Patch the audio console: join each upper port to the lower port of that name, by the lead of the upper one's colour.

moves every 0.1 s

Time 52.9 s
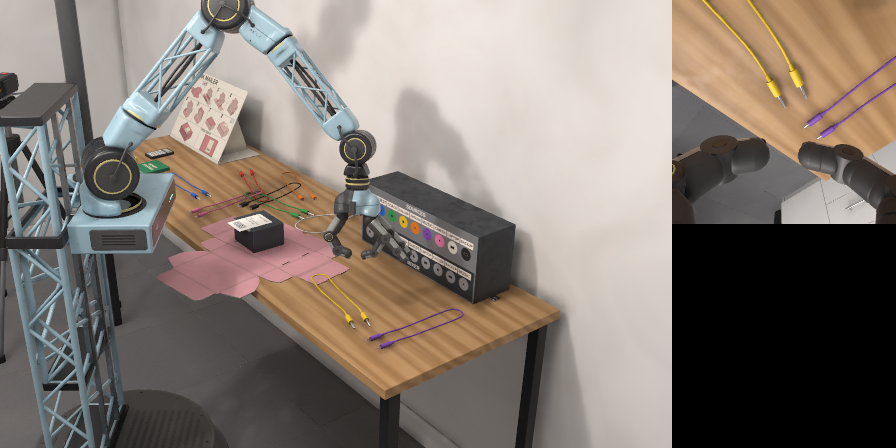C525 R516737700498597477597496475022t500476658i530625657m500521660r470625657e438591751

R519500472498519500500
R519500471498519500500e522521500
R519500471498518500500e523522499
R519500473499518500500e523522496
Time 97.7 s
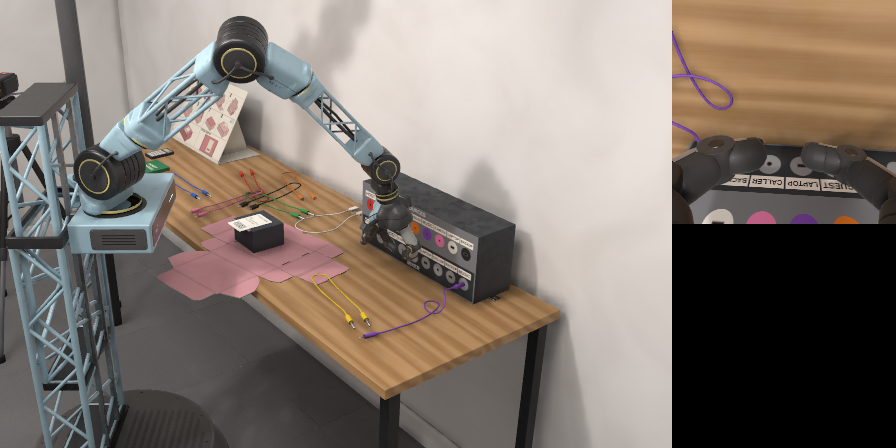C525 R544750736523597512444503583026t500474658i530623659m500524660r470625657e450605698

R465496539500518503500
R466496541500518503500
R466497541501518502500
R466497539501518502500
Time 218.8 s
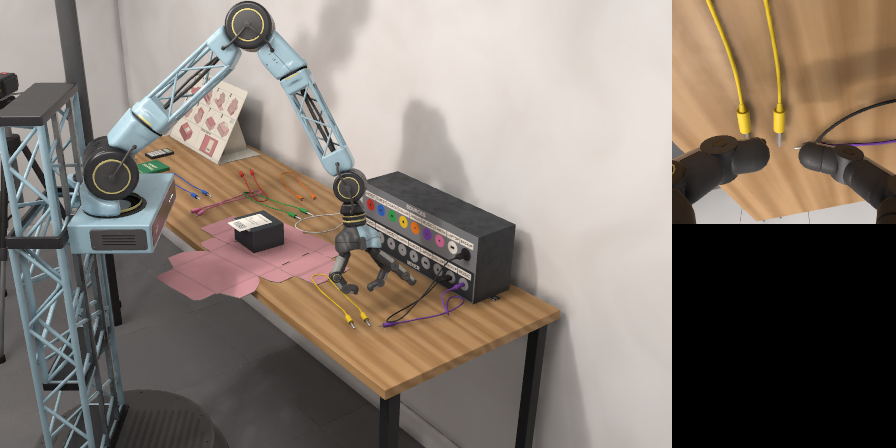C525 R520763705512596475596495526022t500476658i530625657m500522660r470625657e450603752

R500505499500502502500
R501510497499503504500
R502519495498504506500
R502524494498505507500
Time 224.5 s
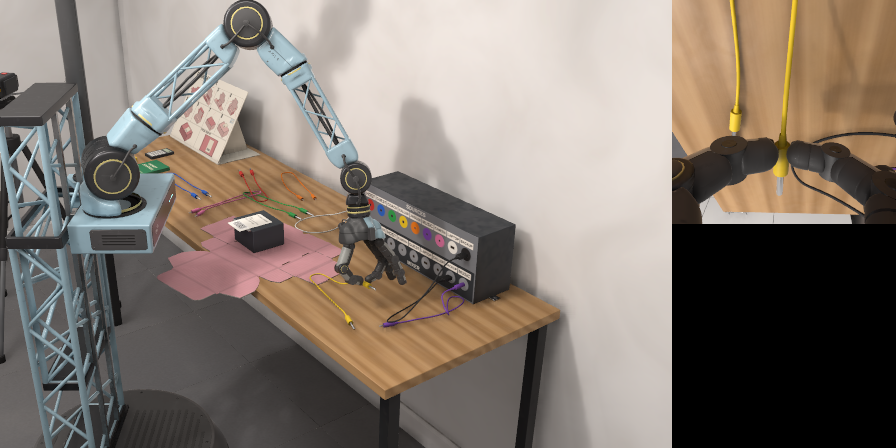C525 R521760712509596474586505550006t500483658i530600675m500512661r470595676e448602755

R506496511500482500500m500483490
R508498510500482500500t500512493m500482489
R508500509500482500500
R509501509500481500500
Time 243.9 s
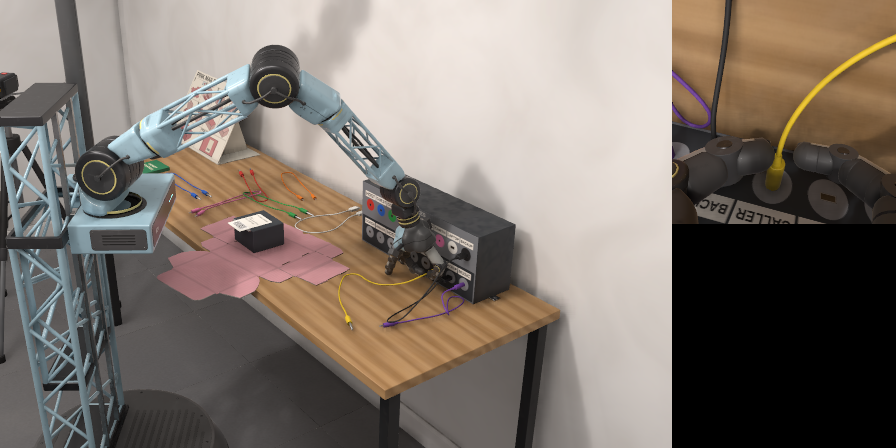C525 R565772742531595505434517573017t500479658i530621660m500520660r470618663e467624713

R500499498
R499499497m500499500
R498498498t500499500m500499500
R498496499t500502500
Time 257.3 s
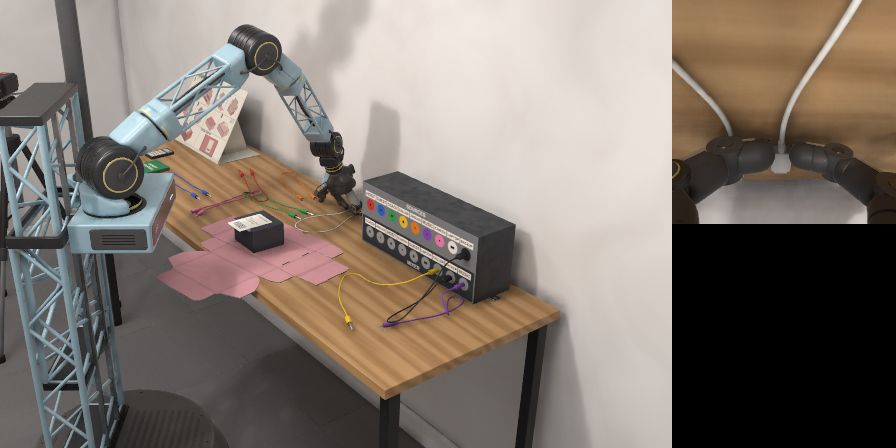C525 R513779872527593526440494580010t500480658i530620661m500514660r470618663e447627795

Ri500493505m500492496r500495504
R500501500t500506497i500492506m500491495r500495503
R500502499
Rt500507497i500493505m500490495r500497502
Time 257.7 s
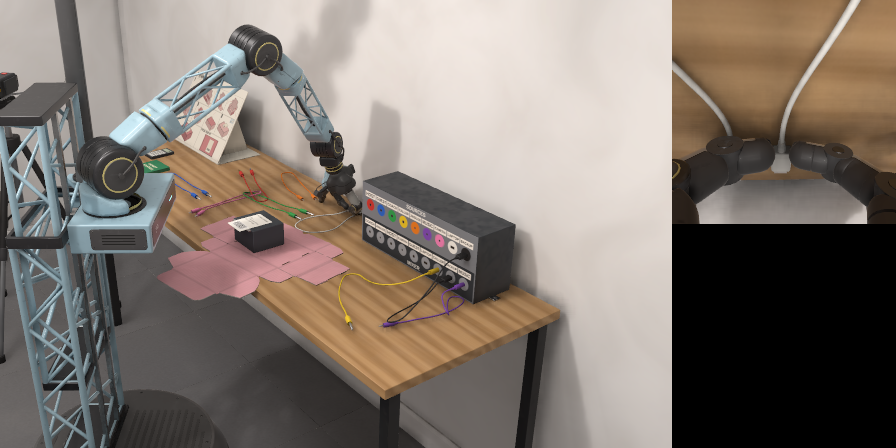C525 R513779872526593527440494580010t500481658i530618662m500514660r470612667e448627794

Rt500507496i500492506m500489494r500495503
hold
R501503499t500508496m500487493r500494503
R501502499
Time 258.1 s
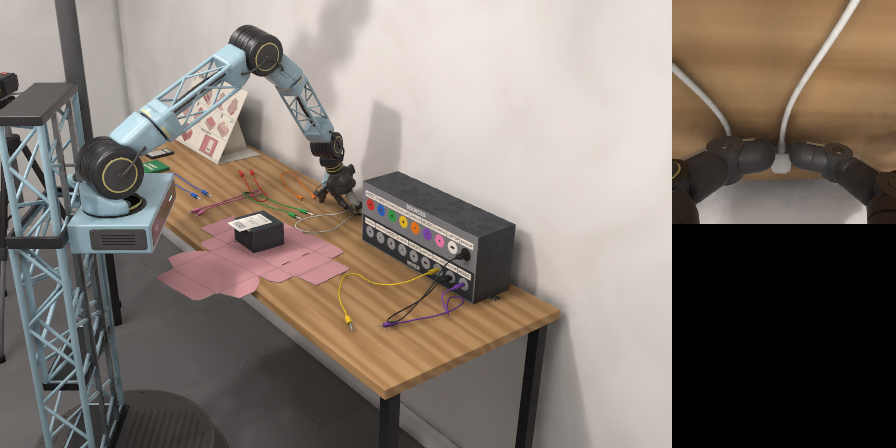C525 R513779872526593527440493580010t500481658i530617663m500514660r470606670e448627794

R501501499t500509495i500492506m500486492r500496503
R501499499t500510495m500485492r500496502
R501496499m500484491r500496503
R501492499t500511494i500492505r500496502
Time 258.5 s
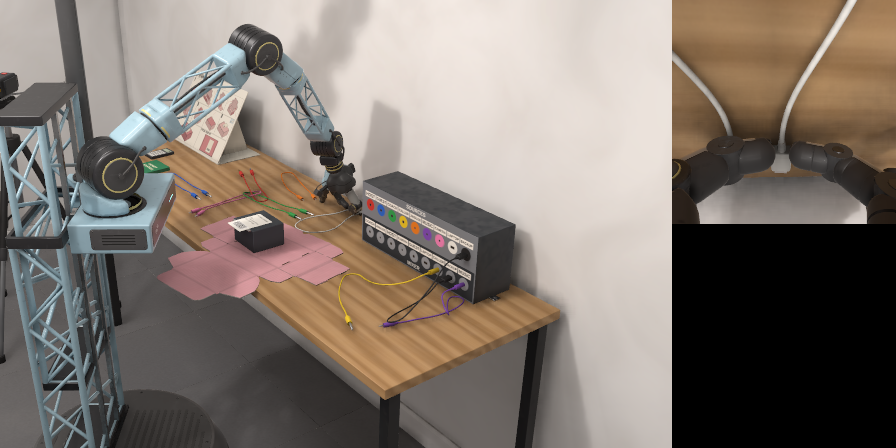C525 R513778872526593527440494580010t500481658i530613666m500514660r470602673e448626794

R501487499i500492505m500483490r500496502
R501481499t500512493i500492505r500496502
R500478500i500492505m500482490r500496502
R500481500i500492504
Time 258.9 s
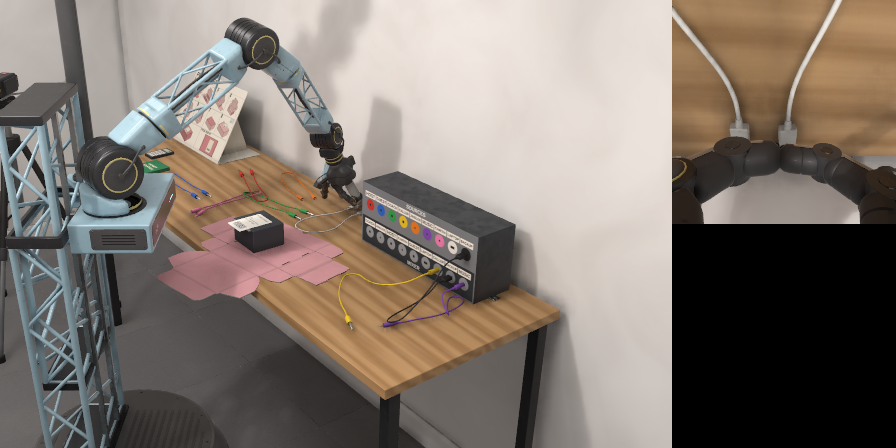C525 R513772871527593527440494580000t500487655i530604672m500505655r470598675e446622792

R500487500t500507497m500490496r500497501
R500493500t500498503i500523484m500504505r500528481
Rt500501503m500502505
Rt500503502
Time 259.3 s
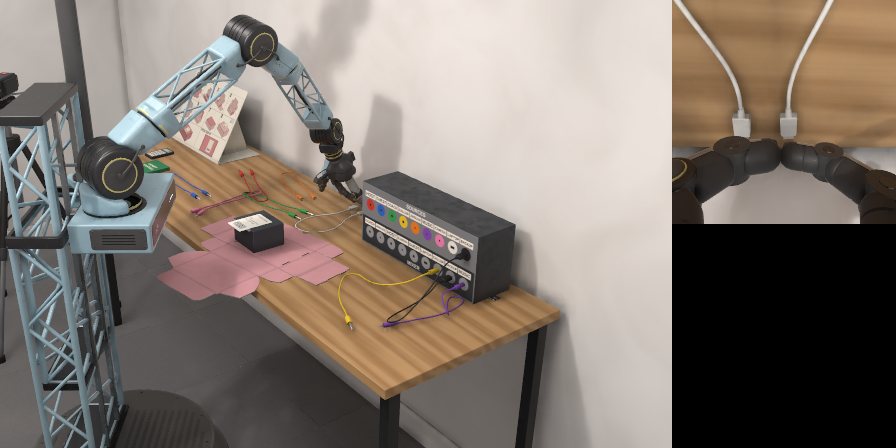C525 R513768871527593526440495580000t500486658i530617663m500507659r470616664e445620791

Rt500505500r500509493
Rt500499499m500505500
Rt500495499m500508499
R500500501500499500500t500491499m500511499
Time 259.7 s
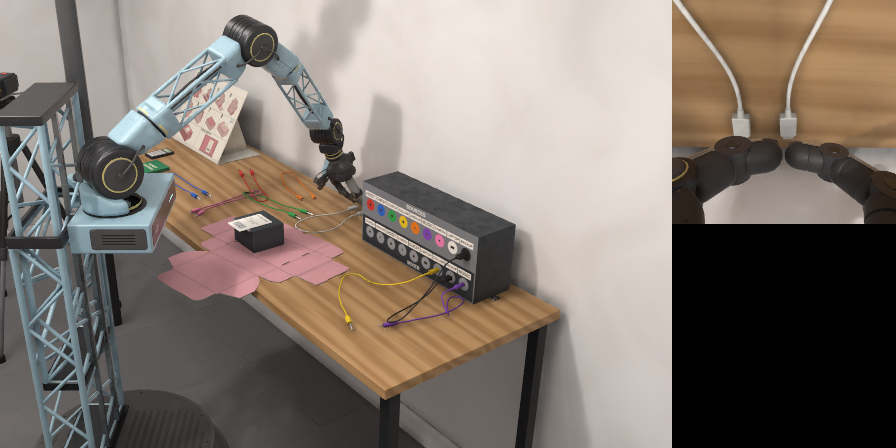C525 R513768872527593526440495580004t500485658i530624657m500513660r470625657e445620791

R500500502500498500500t500489500m500512500
R500501502500498500500t500490500m500509500
R499501502500498500500
R499501502500498500500
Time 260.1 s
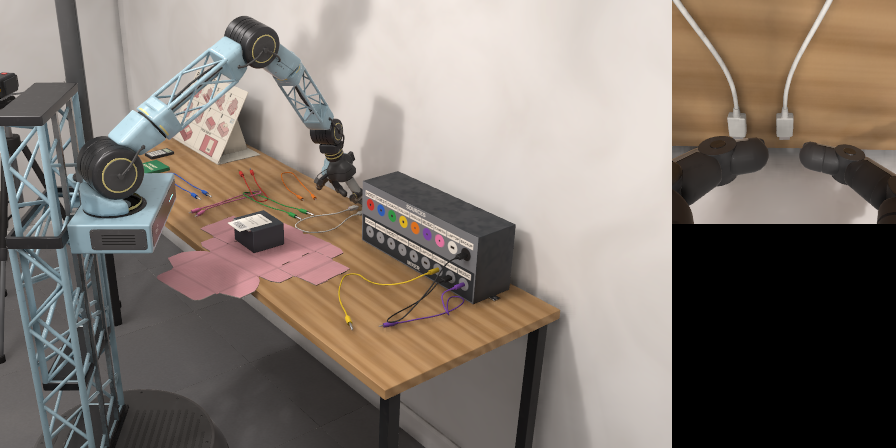C525 R513769873526593527438495578024t500475658i530624657m500523660r470625657e446620791

R500501502500498500500
R500501502500498500500
R500500502500498500500
R499500501
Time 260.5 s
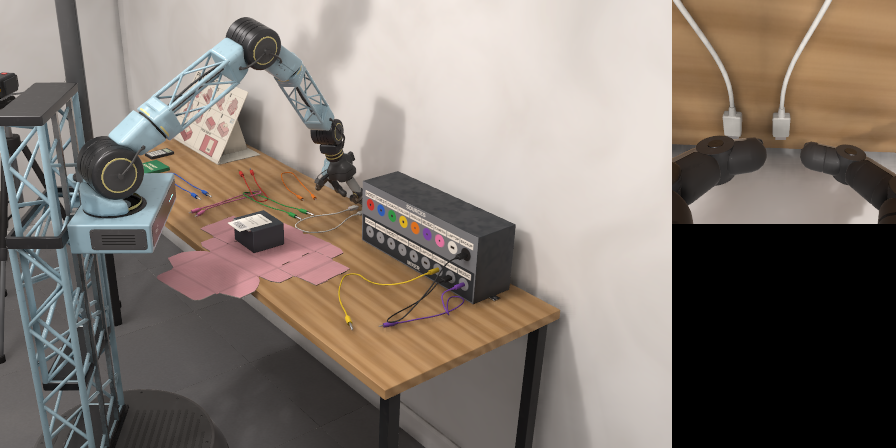C525 R513769874525593528436495576026t500474658i530624657m500523660r470625657e447621790

R500500500
hold
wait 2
R500504500
R500510500
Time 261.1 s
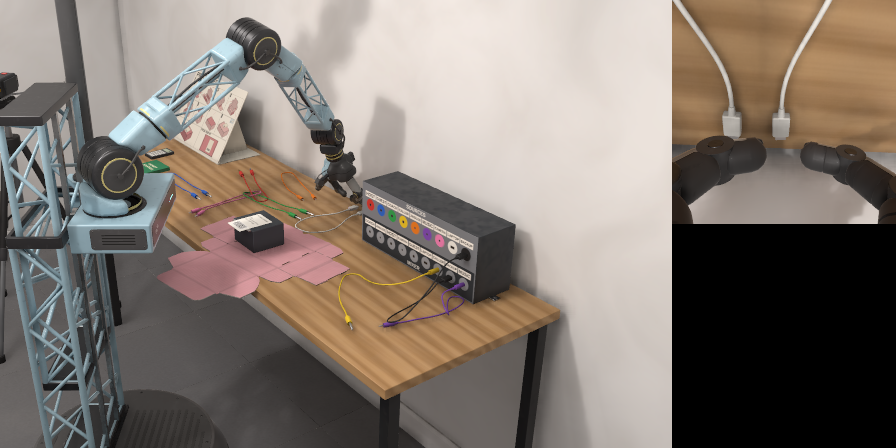C525 R513769874525593528436495576026t500474658i530624657m500523660r470625657e447622790

R499516500
R499519500
R499518500
R500514500
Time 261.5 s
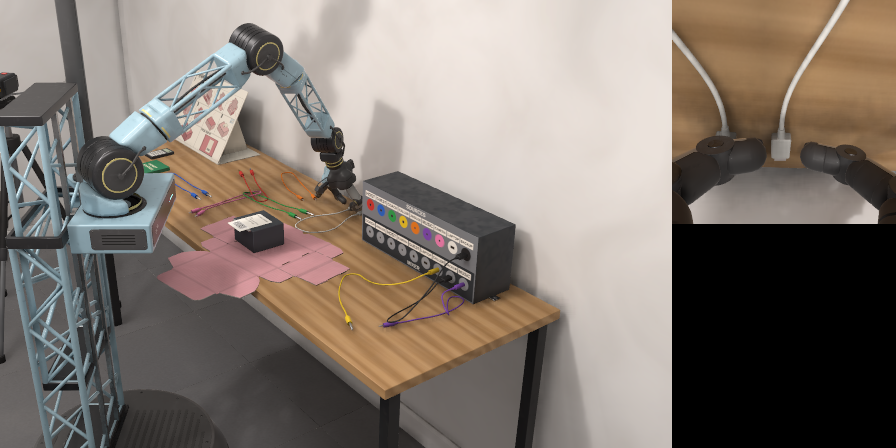C525 R513776874525593528436495576026t500474658i530624657m500523660r470625657e449626793

R500510499
R500506499
R500503500
hold
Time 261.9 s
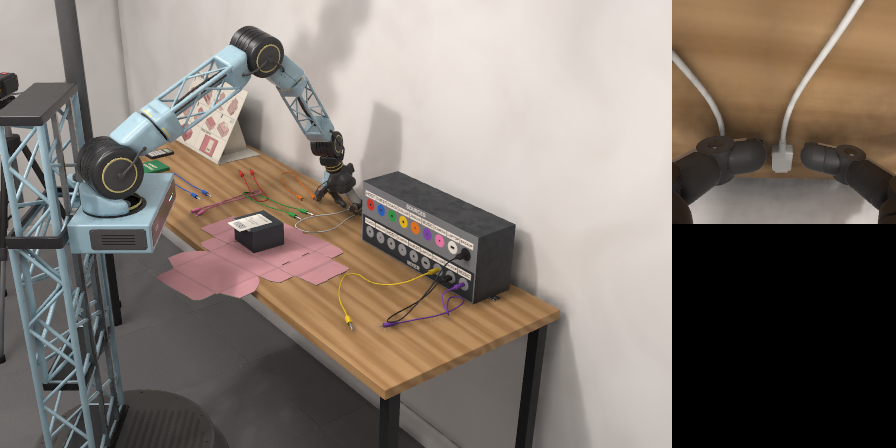C525 R513779873526593527436495576026t500474657i530624657m500523660r470625657e449628794

hold
Rt500503501m500499501
Rt500506500m500495500
hold
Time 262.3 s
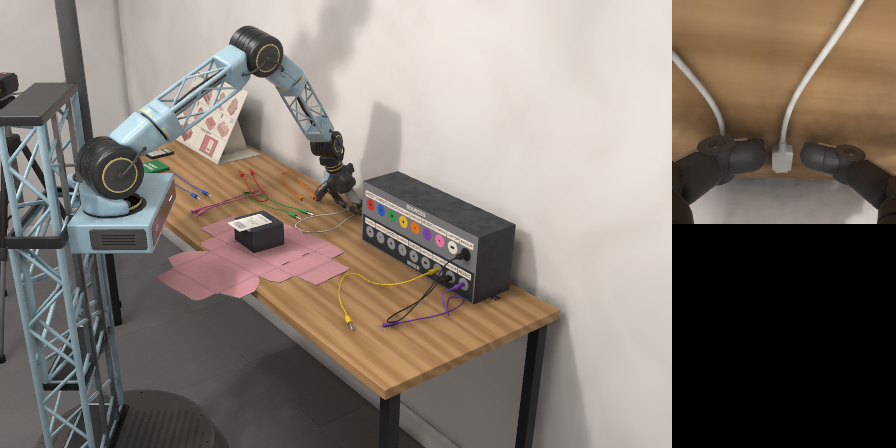C525 R513779873526593527436496577023t500475658i530624657m500522660r470625657e448627794

Rt500505500m500495500
Rm500495500
Rt500503500m500495500
Rt500503500m500495500
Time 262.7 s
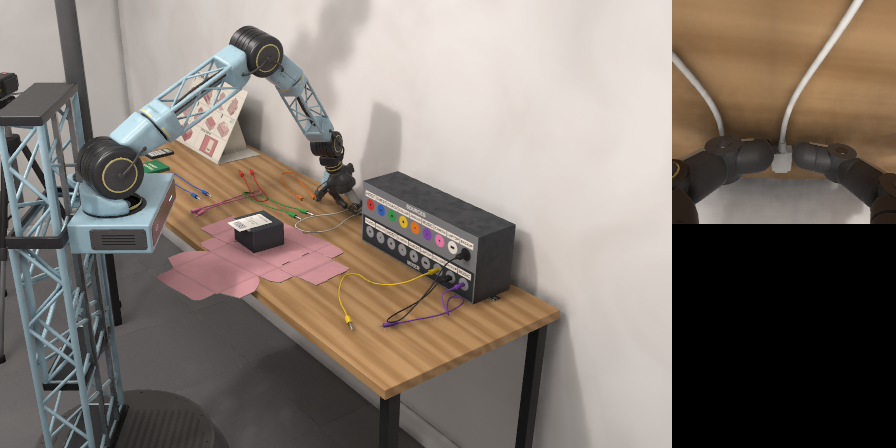C525 R513779873526593527436495577012t500480657i530624657m500516660r470625657e448628794

Rt500504500m500495500
Rt500500499m500497499
Rt500504497i500497503m500491495r500495504
Rt500508495i500493506m500485491r500493506
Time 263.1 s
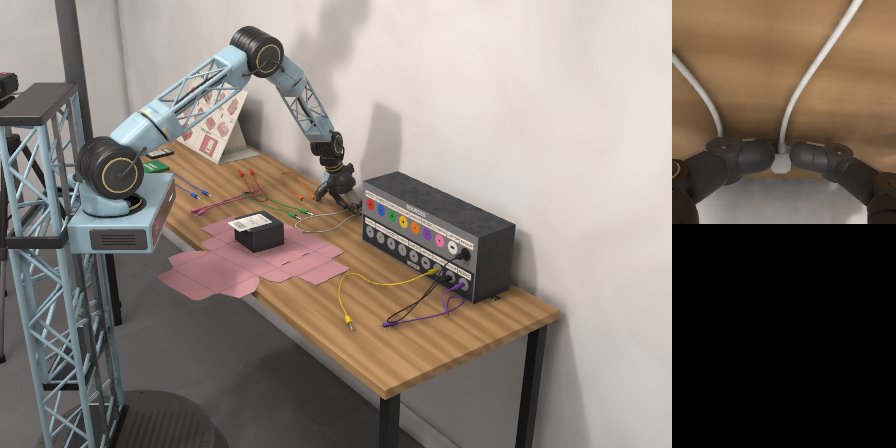C525 R513779874525593528436495576011t500480657i530624657m500514660r470624657e449628794

Rt500510495i500492506m500484490r500493506
Rt500511495i500492506m500483490r500492506
Ri500492506r500492506
Ri500492506r500492506
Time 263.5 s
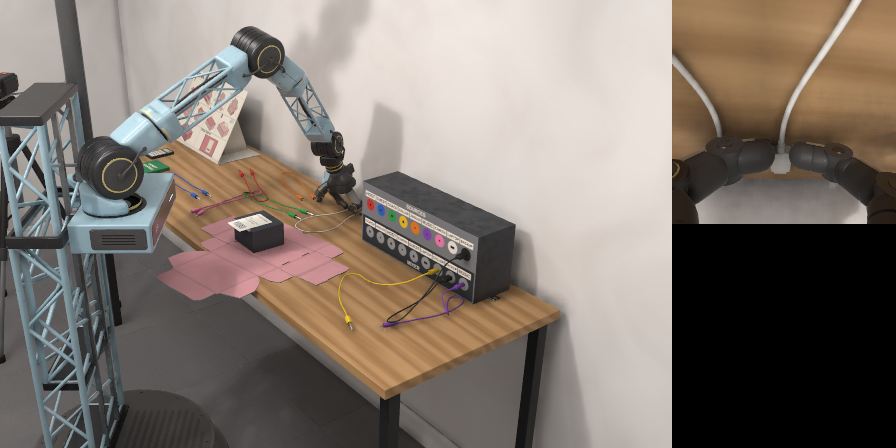C525 R513779874525593528436494576010t500480658i530620661m500514660r470616664e449628793

Rr500492505
Rt500511494i500492506r500492505
Rr500492505
Rr500492505
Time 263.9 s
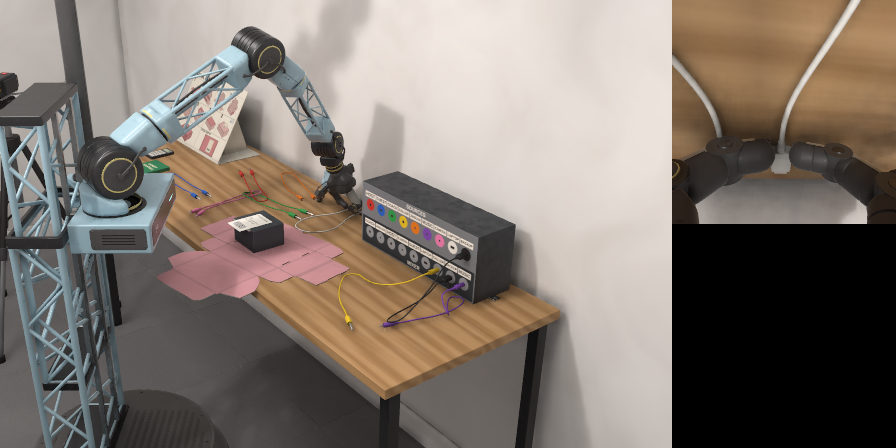C525 R513779874525593528436494576010t500481658i530618662m500514660r470605671e450628793

hold
hold
hold
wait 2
R501501499
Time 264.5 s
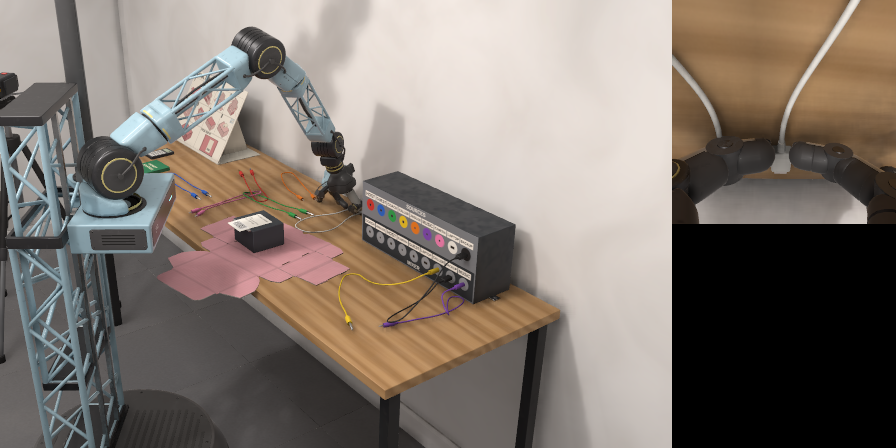C525 R513779874524593528436494576010t500481658i530618663m500514660r470599675e450628793

R501498499
R501495499
R500491500i500492506
R500487500i500492505
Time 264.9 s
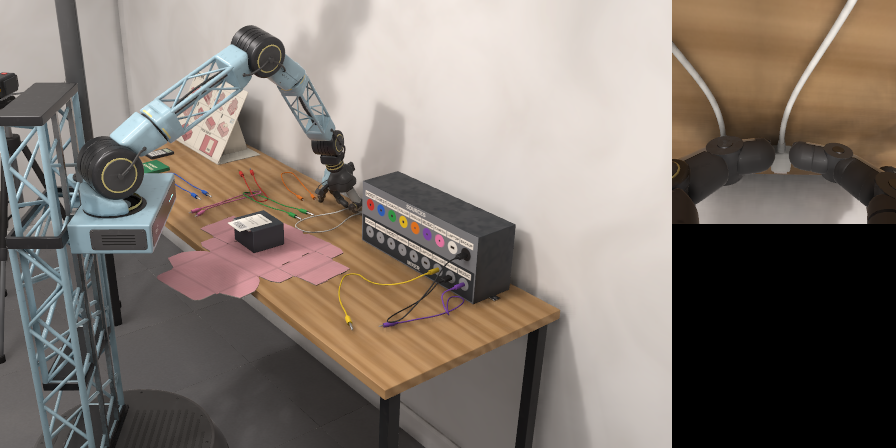C525 R513778873525593528436494576010t500481658i530614666m500514660r470599675e449627792

R500482500i500492505
R500479499i500492505
R500481500i500492505
R499487500i500492504
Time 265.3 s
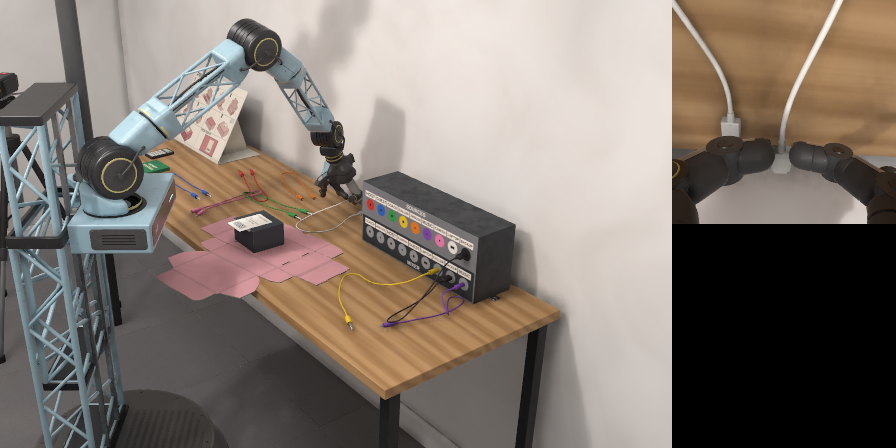C525 R513771873525593528436495576010t500481658i530604672m500514660r470599675e447622790

R500494500
hold
Ri500496501
hold
R500498499t500513492i500499500m500480488r500500499
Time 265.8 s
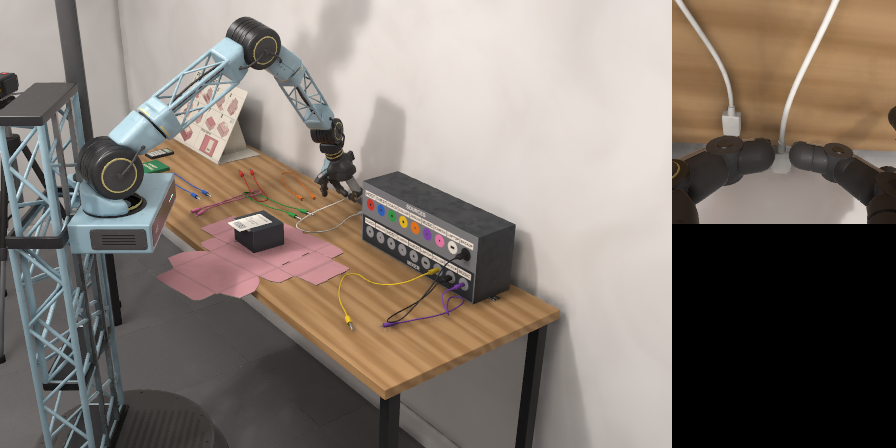C525 R513768874525593528436495576010t500481658i530596676m500514660r470599675e447621790

R499493498t500519488m500472481
R498486496500501499500t500520488i500501500m500471480r500499500
R497476493t500520487m500470479r500496501
R496466490500501499500t500520487i500499501r500496502
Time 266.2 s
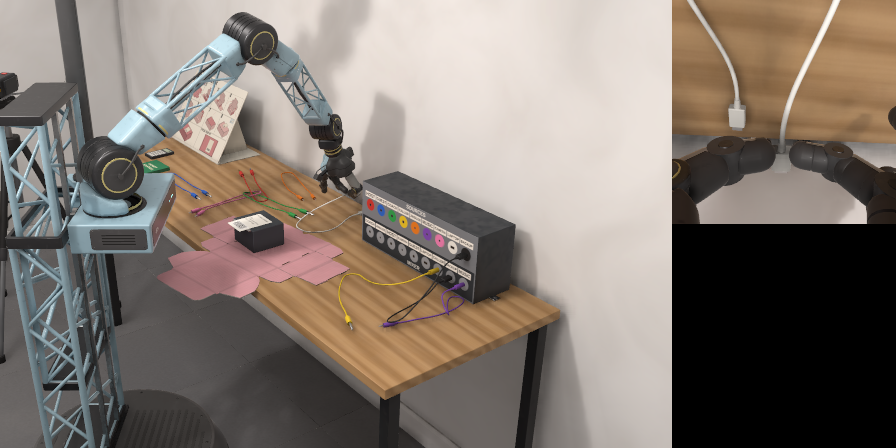C525 R512763872526592528436495577010t500481658i530596676m500514660r470598675e445616788

R495455487500501499500
R494448485500502498500
R493445485500502498500
R493445485500501498500
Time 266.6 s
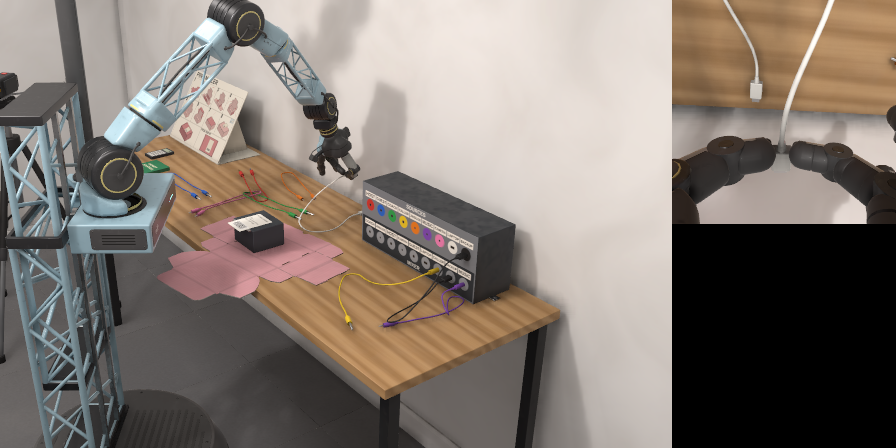C525 R510746867529592527438496578010t500481658i530595676m500514660r470595676e436602780

R494446484500501498500
R494445484500502499500
R493445485499502499500
R494445485499502499500
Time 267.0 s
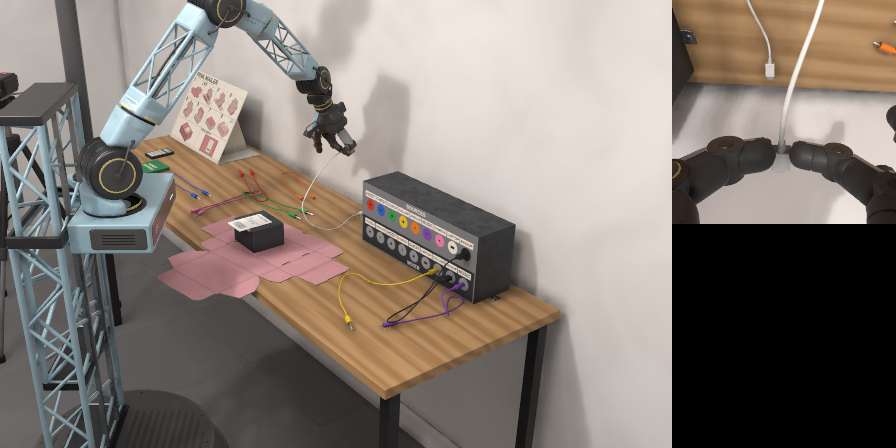C525 R508721860533591527439498580010t500481658i530594676m500514660r470595676e426588769

R493446485500501498500
R494445484500501498500
R494445483
R494445484500501500500
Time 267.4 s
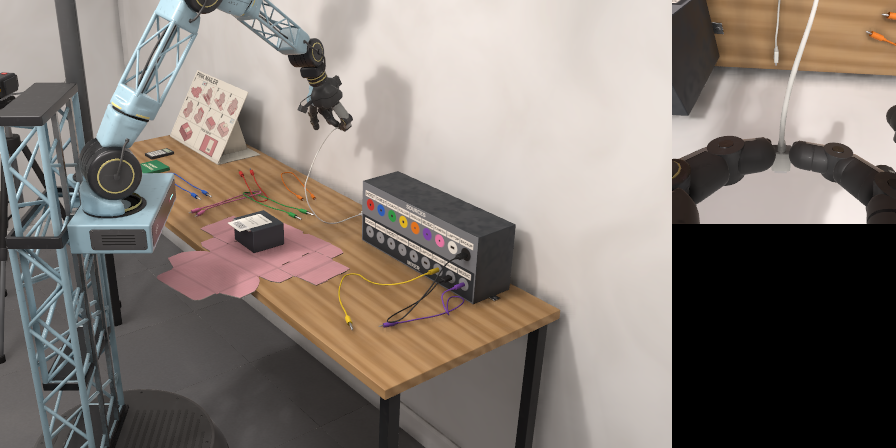C525 R505701854535590526440500580010t500481658i530594676m500514660r470595676e415578759

R494446484
R494446484500500500500
R494446484500500499500
R495446483
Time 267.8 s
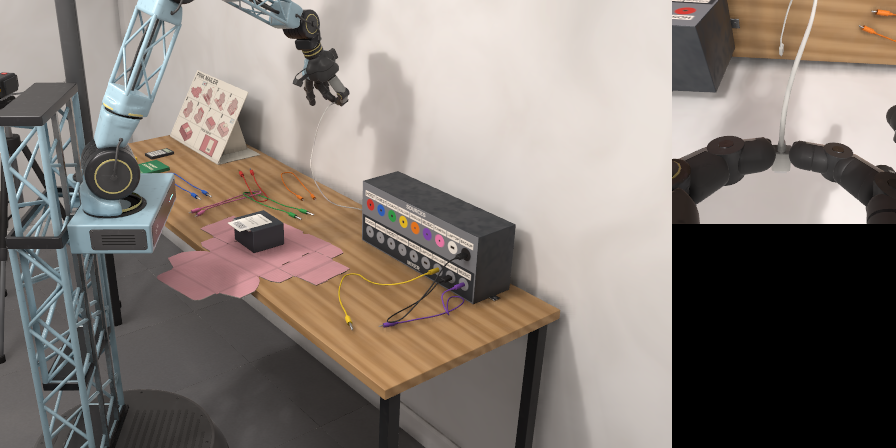C525 R503679848536589527441500581010t500481658i530594676m500514660r470595676e404571749

R495445483
R495445484501500500500
R495446484
R495447483
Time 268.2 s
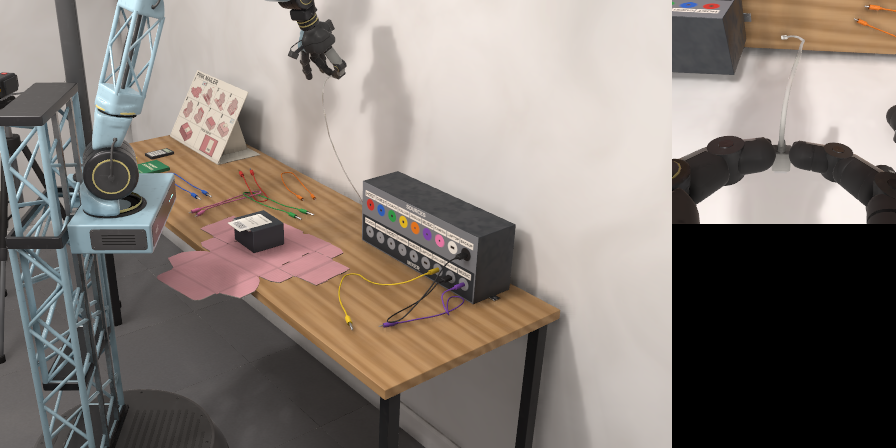C525 R501656841537589527441500581010t500481658i530594676m500514660r470595676e393566743

R495452485500500500500
R496460488
R497471492500500499500
R499481494
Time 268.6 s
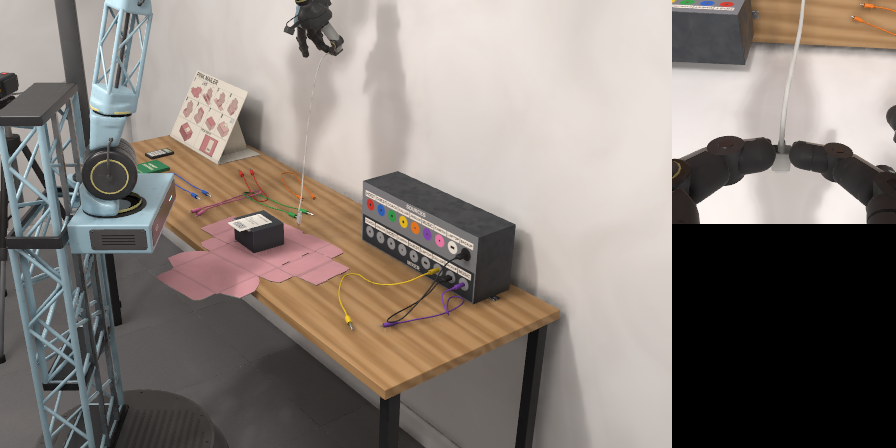C525 R499637835538588528441500581010t500481658i530594676m500514660r470595676e386564739

R499490497500500500500
hold
hold
hold
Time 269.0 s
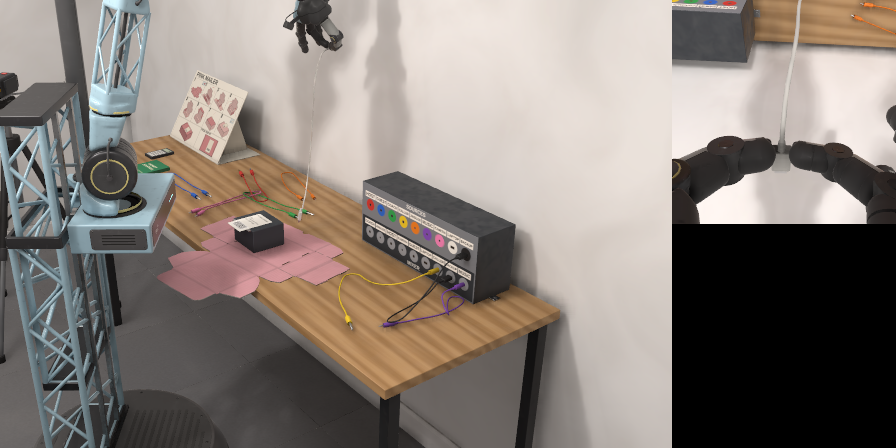C525 R499634834538588528441500581010t500481658i530594676m500514660r470595676e385564739

hold
hold
R503500496
R506501492
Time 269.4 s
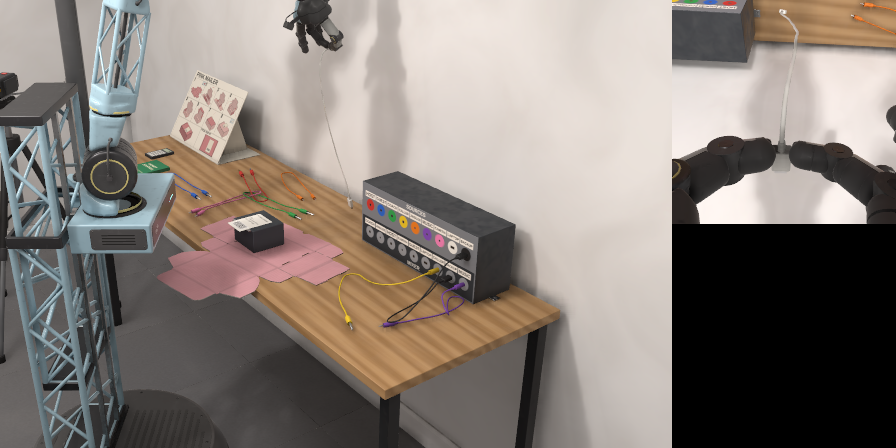C525 R499634834538588528441500581010t500481658i530594676m500514660r470595676e385564739

R511501486
R515501480
R520502474
R523502468
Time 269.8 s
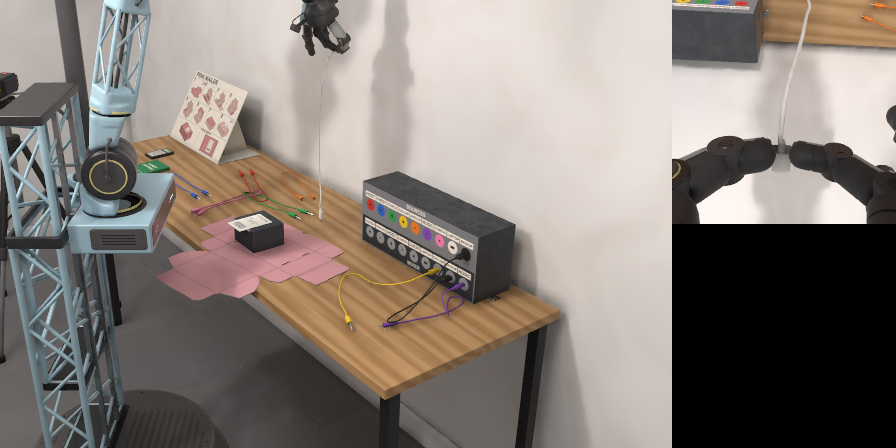C525 R505635826538588528441500581010t500481658i530594676m500514660r470595676e386564738

R528503462
R530503459
R532503458
R532503457
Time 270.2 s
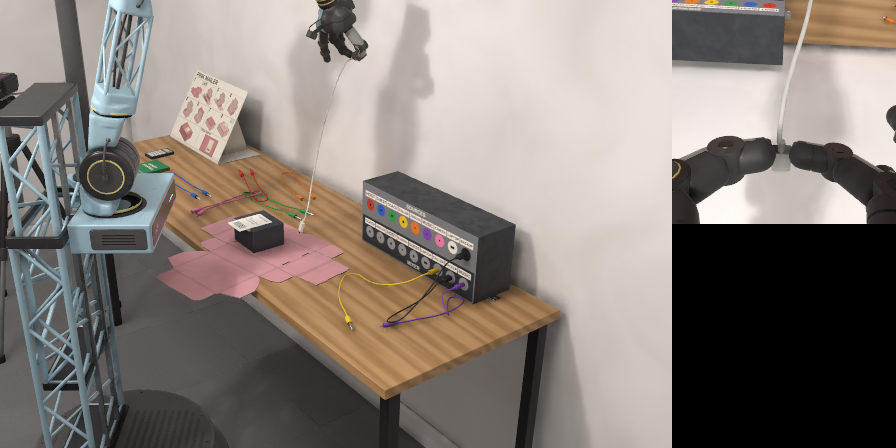C525 R515636812538588528441500581010t500481658i530594676m500514660r470595676e390565735

R532503458
R532503459
R530505463
R529507466
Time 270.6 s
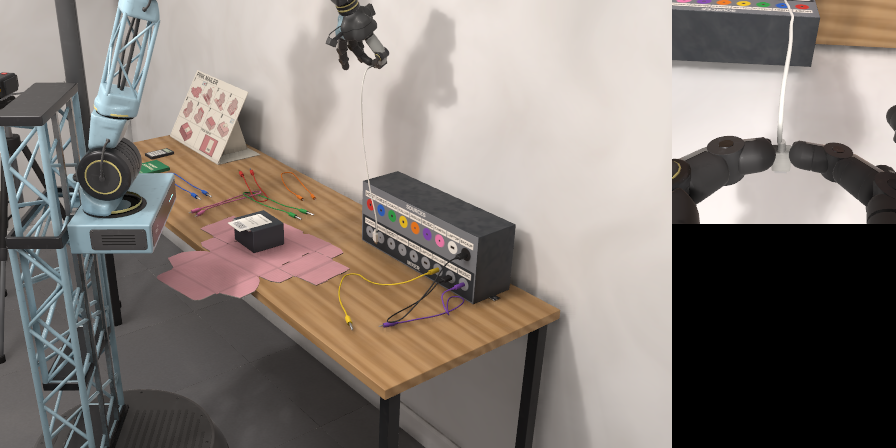C525 R530638794538588528441500581010t500481658i530594676m500514660r470595676e396566732

R525510471
R521512476
R515514482
R509516486
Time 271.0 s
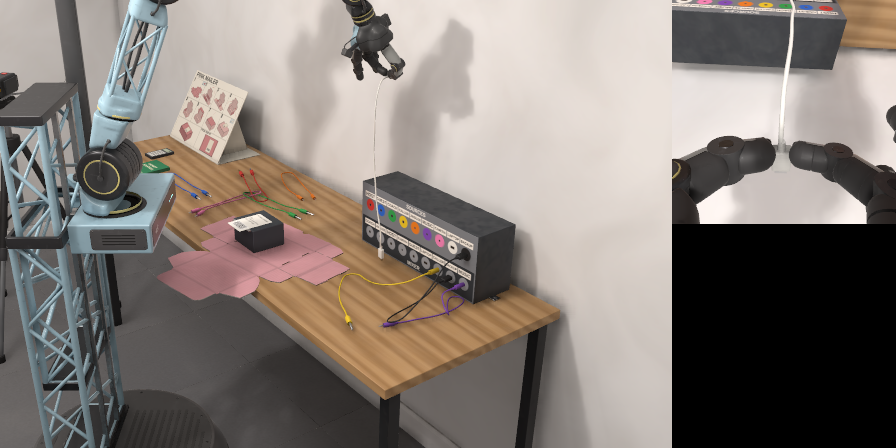C525 R538642784537588528441500581010t500481658i530594676m500514660r470595676e403569729

R503518488
R498519489
R492520487
R488522485
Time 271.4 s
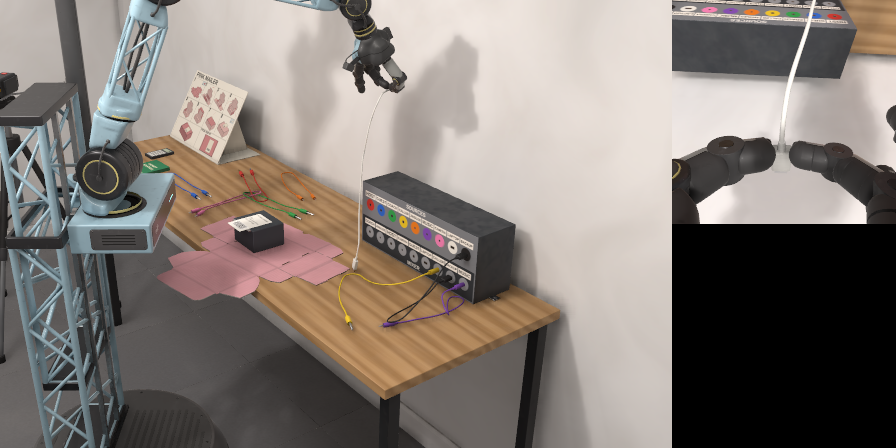C525 R539650778538588528441500581010t500481658i530594676m500514660r470595676e403568727

R486523481
R485524480
R484526477t500521486m500470480
R484526478
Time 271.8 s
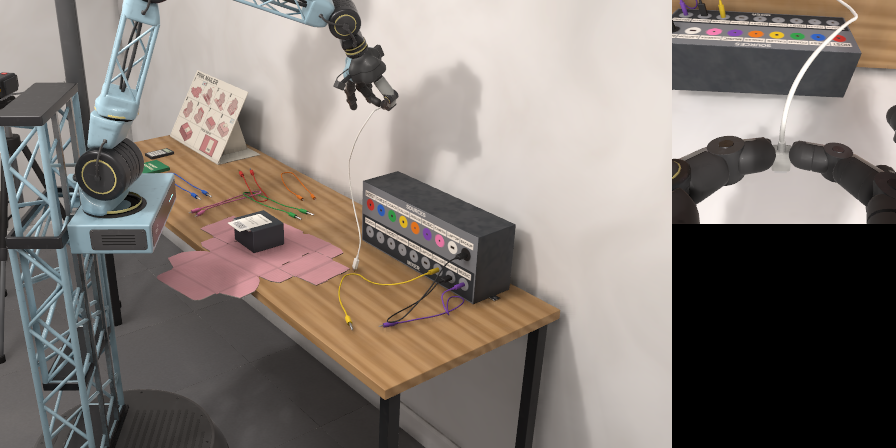C525 R532661770538588528441500581010t500481658i530594676m500514661r470595676e398567725

R489518485
hold
Rm500468477
hold
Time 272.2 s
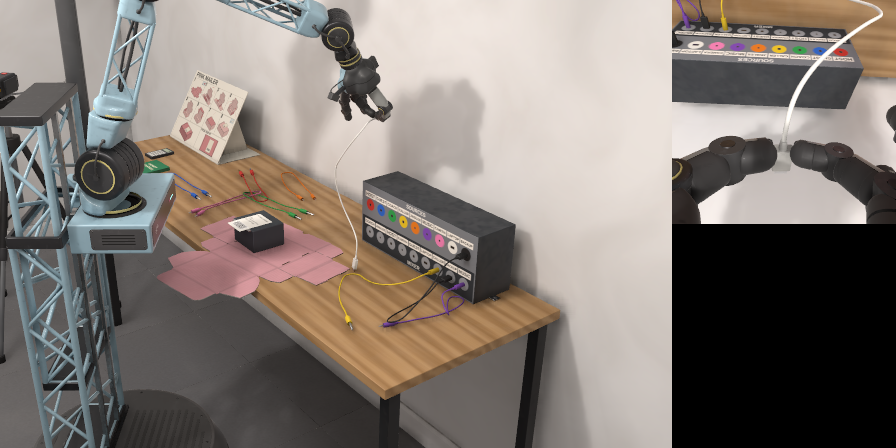C525 R530665766538588528441500581010t500482658i530594676m500515662r470595676e396566725

hold
R493512489
R487524478
R485531470500500501500
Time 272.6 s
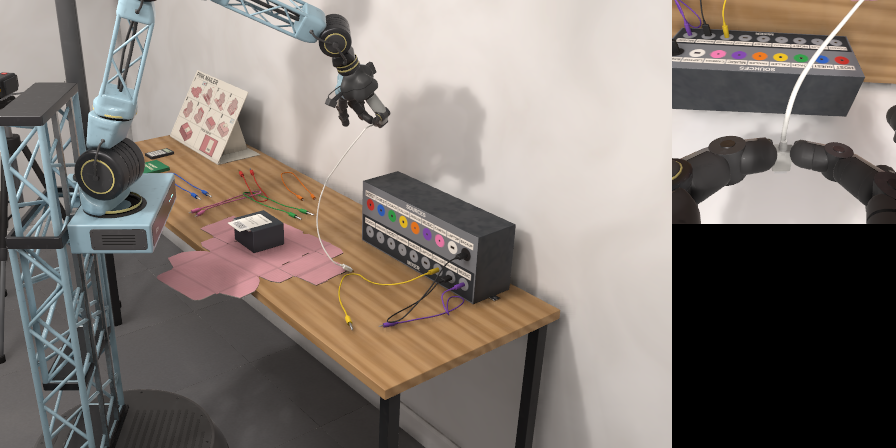C525 R527670762538588528441500581010t500482658i530594676m500515662r470595676e395566724

R488532468
R491535466499500502500
R493536464498499503500e512504492
R497536462498499504500e518506491
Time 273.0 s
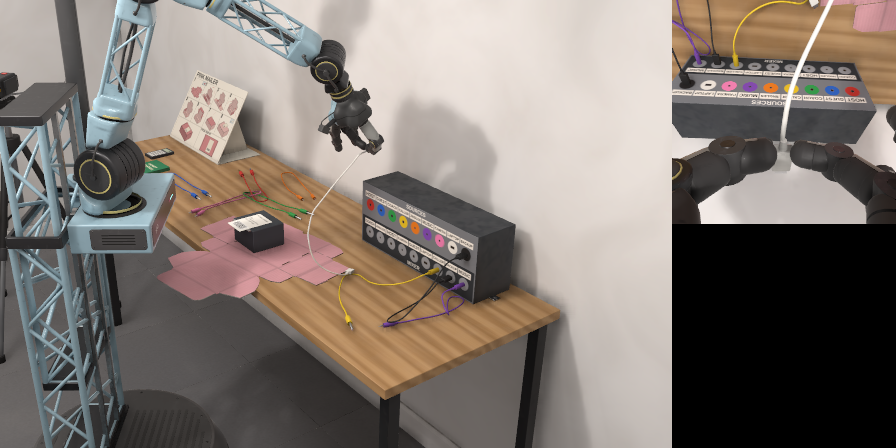C525 R523682751536589527441499581010t500482658i530594676m500515662r470595676e397567720

R501537461498500504500
R506540461498500504500
R510540463498500504500
R516540467498500503500
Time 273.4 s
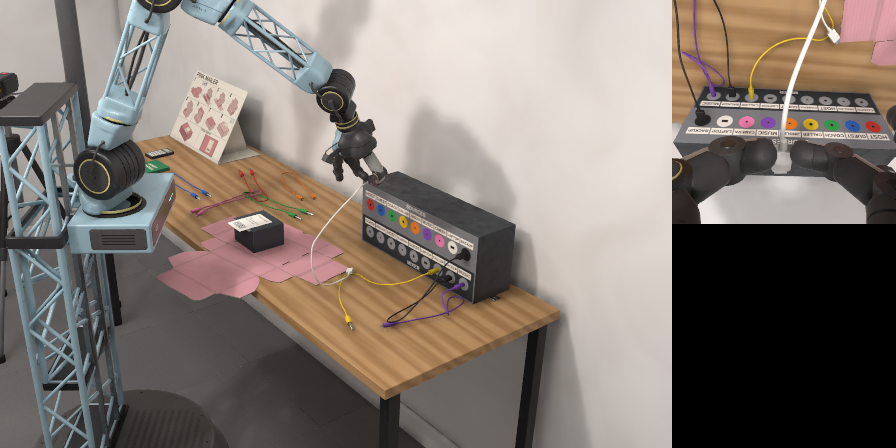C525 R524698735531592525440498580010t500482658i530594676m500515662r470595676e408571714

R520540470498500502500
R526540474
R530540478499500501500
R532539483
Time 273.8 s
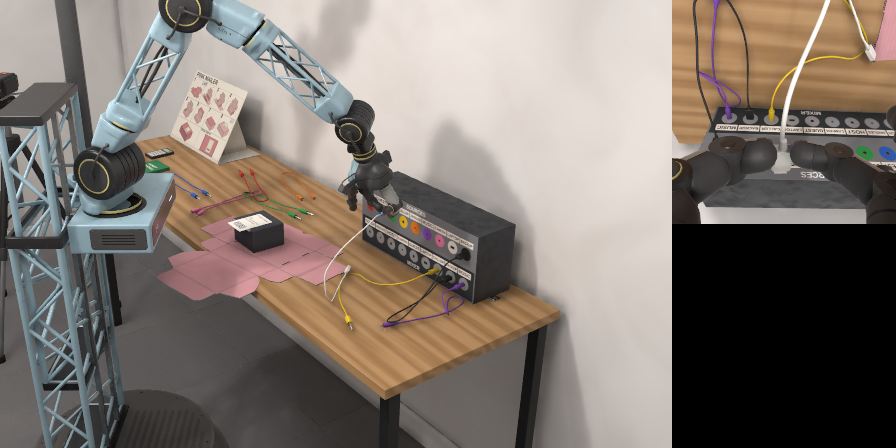C525 R535717722527593524440497580010t500482658i530594676m500515662r470595676e424581706

R534538488
R534537494500500499500
R534536499e536531496
R530532504e532528501
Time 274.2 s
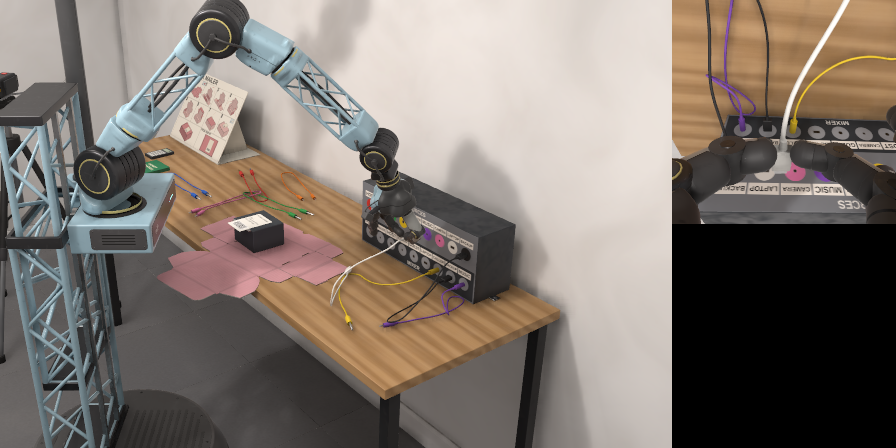C525 R549732718527593524439497580010t500482658i530594676m500515662r470595676e441594702

R527527507t500519487m500468475e527525503
R522521508e522520503
R518517507e517517504
R512512505
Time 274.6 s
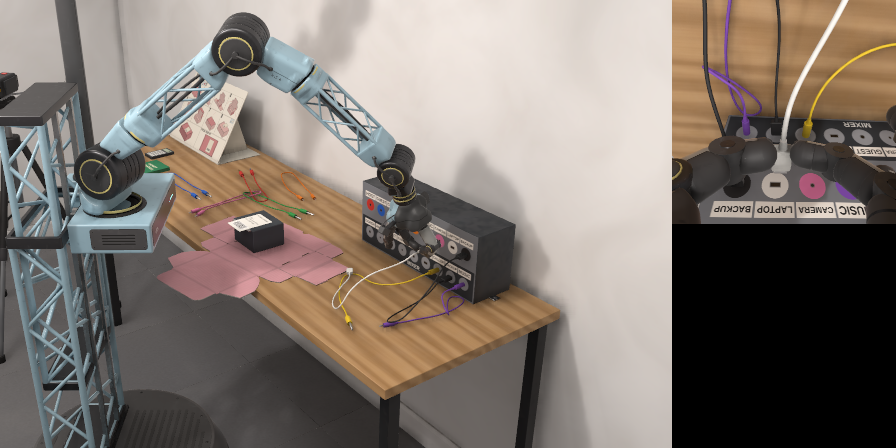C525 R558741721527593524439497580010t500482658i530594676m500515662r470595676e450603703

R508508503
R504504501
hold
hold
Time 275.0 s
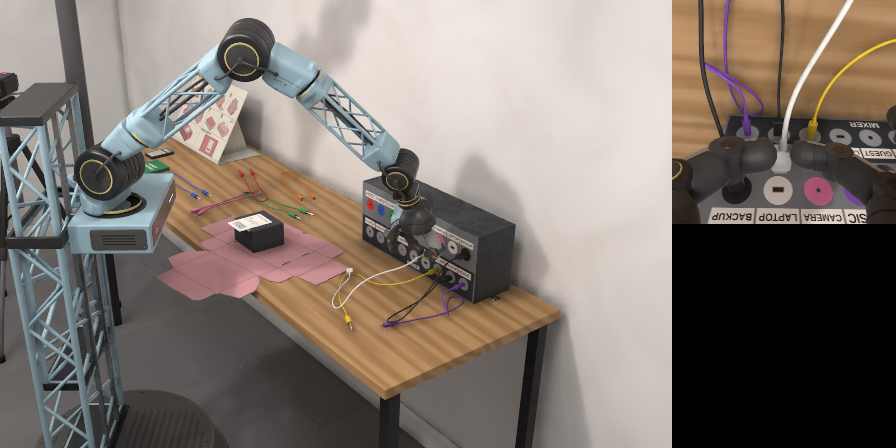C525 R561745722528593524440498580010t500482658i530594676m500515662r470595676e453606703

hold
hold
R502500502
R506500504501500500500
R510500506
